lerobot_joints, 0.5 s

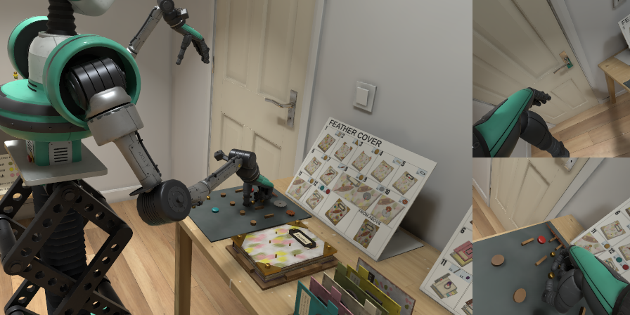R joints 19 26 -26 92 25 -59 10, 523 -170 -3, -1 1 -100, 96 28 -1, 9, tips 18 30 106, 18 63 108, 6 44 74, -10 41 66, -21 39 59. L joints 58 30 -14 103 36 -112 20, 537 259 382, 0 0 -100, -100 0 0, 96, tips 15 12 123, 21 -106 124, 4 -106 125, -13 -107 122, -28 -104 102. Torso joints 321. Base. Camera -260 -1100 651, 56 74 -38, 81 -58 7
{"right_j1.pos": 18.7, "right_j2.pos": 25.7, "right_j3.pos": -25.7, "right_j4.pos": 92.2, "right_j5.pos": 24.7, "right_j6.pos": -59.3, "right_j7.pos": 9.5, "right_grip.pos": 9, "right_thumb_x.pos": 17.6, "right_thumb_y.pos": 29.9, "right_thumb_z.pos": 106.2, "right_index_x.pos": 17.9, "right_index_y.pos": 63.3, "right_index_z.pos": 107.5, "right_middle_x.pos": 6.1, "right_middle_y.pos": 43.7, "right_middle_z.pos": 74.2, "right_ring_x.pos": -9.6, "right_ring_y.pos": 40.6, "right_ring_z.pos": 65.7, "right_little_x.pos": -20.9, "right_little_y.pos": 39.0, "right_little_z.pos": 59.4, "left_j1.pos": 58.5, "left_j2.pos": 30.5, "left_j3.pos": -13.6, "left_j4.pos": 102.8, "left_j5.pos": 35.8, "left_j6.pos": -111.9, "left_j7.pos": 19.5, "left_grip.pos": 100, "left_thumb_x.pos": 15.0, "left_thumb_y.pos": 12.0, "left_thumb_z.pos": 123.1, "left_index_x.pos": 21.1, "left_index_y.pos": -105.7, "left_index_z.pos": 124.2, "left_middle_x.pos": 4.0, "left_middle_y.pos": -106.2, "left_middle_z.pos": 125.3, "left_ring_x.pos": -12.6, "left_ring_y.pos": -106.9, "left_ring_z.pos": 121.5, "left_little_x.pos": -28.2, "left_little_y.pos": -104.4, "left_little_z.pos": 102.2, "t1.pos": 321.3, "forward.pos": 0.0, "left.pos": 0.0, "turn_left.pos": 0.0}

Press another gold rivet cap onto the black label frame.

{"right_j1.pos": 18.7, "right_j2.pos": 25.7, "right_j3.pos": -25.8, "right_j4.pos": 92.3, "right_j5.pos": 24.7, "right_j6.pos": -59.3, "right_j7.pos": 9.5, "right_grip.pos": 2, "right_thumb_x.pos": 17.6, "right_thumb_y.pos": 31.7, "right_thumb_z.pos": 105.7, "right_index_x.pos": 18.1, "right_index_y.pos": 58.3, "right_index_z.pos": 107.3, "right_middle_x.pos": 6.0, "right_middle_y.pos": 43.7, "right_middle_z.pos": 74.7, "right_ring_x.pos": -9.6, "right_ring_y.pos": 40.8, "right_ring_z.pos": 65.9, "right_little_x.pos": -21.4, "right_little_y.pos": 39.1, "right_little_z.pos": 59.7, "left_j1.pos": 58.5, "left_j2.pos": 30.5, "left_j3.pos": -13.6, "left_j4.pos": 102.8, "left_j5.pos": 35.8, "left_j6.pos": -111.9, "left_j7.pos": 19.5, "left_grip.pos": 100, "left_thumb_x.pos": 15.0, "left_thumb_y.pos": 12.0, "left_thumb_z.pos": 123.1, "left_index_x.pos": 21.1, "left_index_y.pos": -105.7, "left_index_z.pos": 124.2, "left_middle_x.pos": 4.0, "left_middle_y.pos": -106.2, "left_middle_z.pos": 125.3, "left_ring_x.pos": -12.6, "left_ring_y.pos": -106.9, "left_ring_z.pos": 121.5, "left_little_x.pos": -28.2, "left_little_y.pos": -104.4, "left_little_z.pos": 102.2, "t1.pos": 321.3, "forward.pos": 0.0, "left.pos": -0.1, "turn_left.pos": 0.0}
